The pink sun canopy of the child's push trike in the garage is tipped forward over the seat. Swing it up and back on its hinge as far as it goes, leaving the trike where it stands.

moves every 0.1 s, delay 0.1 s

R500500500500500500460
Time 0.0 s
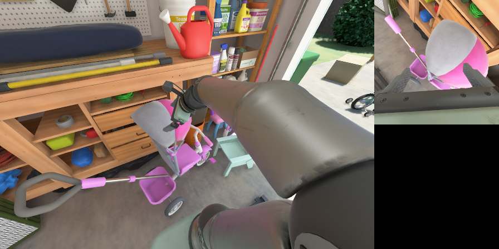C543 R479590356444574537519468593110e525523248

R503497507500499500460
R508493517499497500460
R514492529499494501460
R519493537499493501460
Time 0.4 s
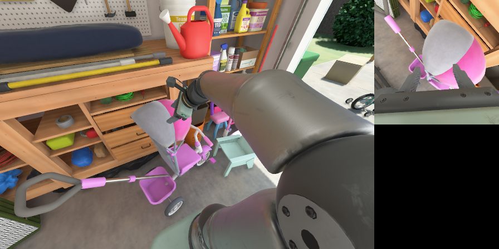C543 R482587363442574534514469594038e524521256

R522495541499492501462
R523497542499492501500
R524501542499492502500
R525504541499492502500
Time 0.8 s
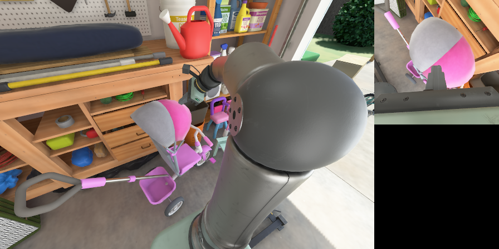C543 R491586379438574526504470595000e521520274

R525506541499493502500
R524508541500493502500
R524511540500492502500
R523513540500492502500
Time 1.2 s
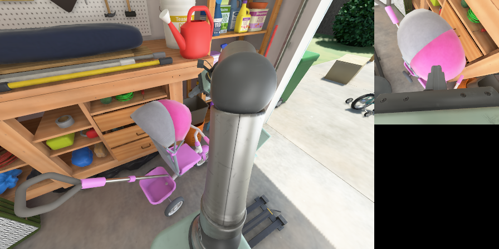C543 R502589398433573517493472596000e519525299

R522515540500493503500
R521517539500493503500
R520521538500493503500
R518524538500493503500
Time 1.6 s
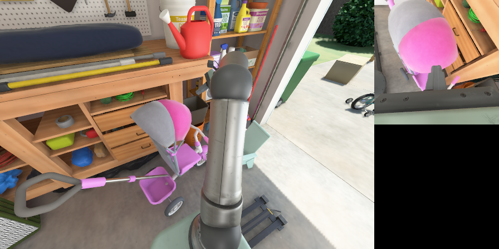C543 R512596415429570508483472594000e524538324

R515528536500493504500
R510532534500493504500
R503536529501493504500
R495540522501493504500
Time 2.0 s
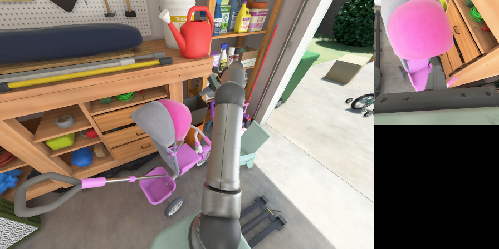C543 R517612432424565498472471591000e534565348

R489537514501494503500
R487529506500496503500
R490517501500498502500
R495506500
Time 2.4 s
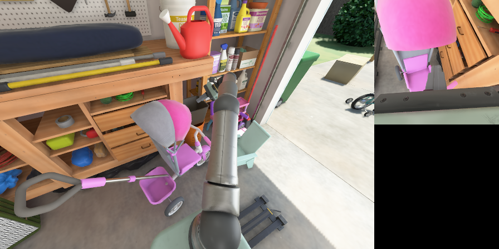C543 R513624436422562493467469589000e535576354

hold
hold
R499501500
R490507500
R479514499
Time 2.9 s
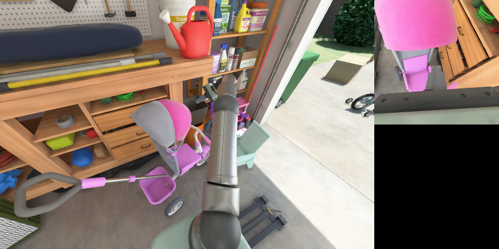C543 R512625436422562493467469589000e533576354

R470519497
R467522496
R469521496501499500500
R473518496
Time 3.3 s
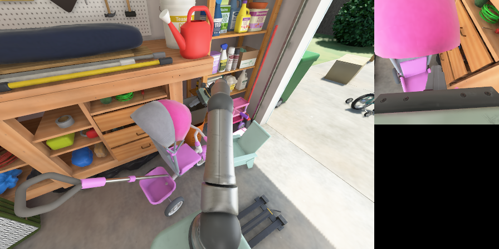C543 R500633435422562493467469589000e528574354

R479508495
R484499494
R490492494
R491489493
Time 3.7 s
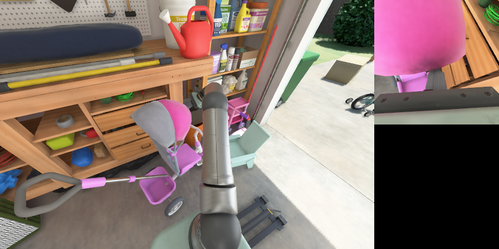C543 R490637433422562493467468589000e523571353

R490486491
R488483490
R486482488
R485481487
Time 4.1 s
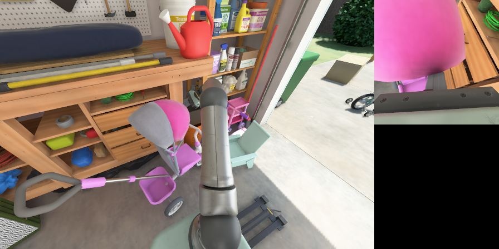C543 R486631429422562493467468589000e520565349

R484482486
R485484487e489483487
R486486488
R488489490
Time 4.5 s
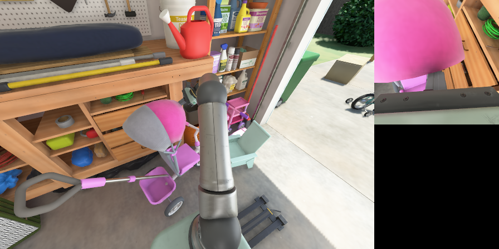C543 R478623422422562493467468589000e515555341

R491491492
R493493494
R495495496
R497497497
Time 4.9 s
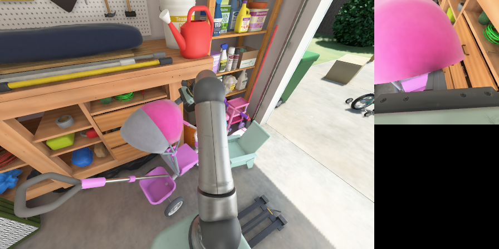C543 R475620419422562493467468589000e514552339

hold
hold
R500499500
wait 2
R499497499
R499496499499501500500
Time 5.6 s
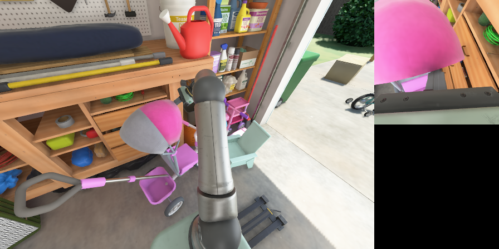C543 R474620419422562493467468589000e513551338

R499495499
R499496499
R499496499
R500496499
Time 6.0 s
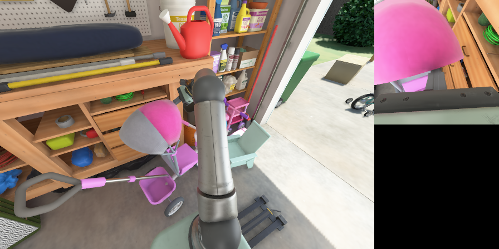C543 R473619418422562493467469589000e513550337

R500496499
R500496499
R500496499
R499496499
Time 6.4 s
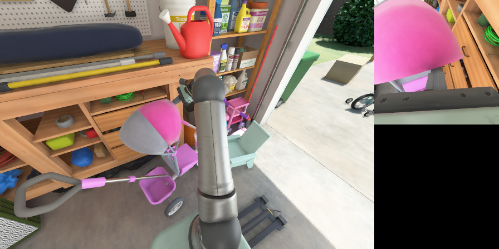C543 R473618418422563493467469589000e513550337

R500499500
hold
hold
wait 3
R505502503
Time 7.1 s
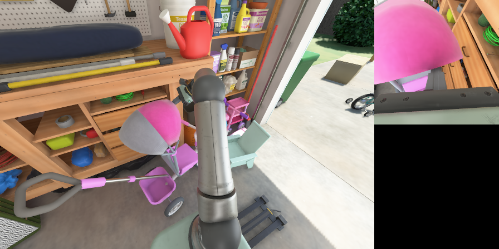C543 R473618418422562493467469589000e513550337

R512503506
R523496507
R532484505500500500540
R539475504500500500540
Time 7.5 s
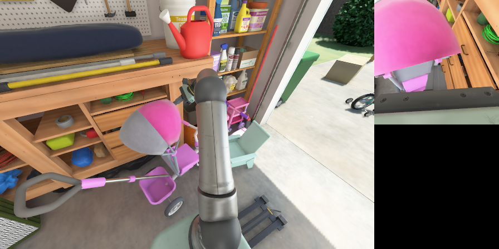C543 R478617420422562493467469589000e515552339

R541471504500500500540
R537471504500500500540
R531475502500500500540
R517486501500500500531
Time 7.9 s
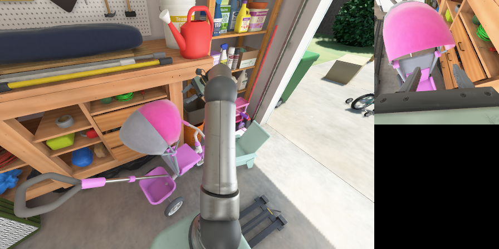C543 R495605422422562493467469589079e523552339

R505495501
hold
R500500500
hold
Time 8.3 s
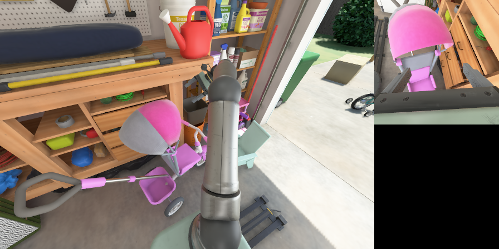C543 R500601422422562493467469589110e525552339

hold
hold
hold
hold
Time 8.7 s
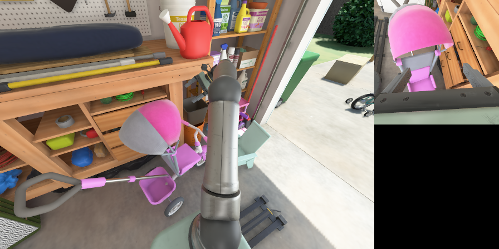C543 R500601422422562493467469589110e525552339

hold
hold
hold
hold
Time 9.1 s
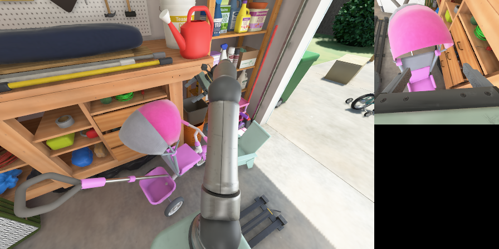C543 R500601422422562493467469589110e525552339

done
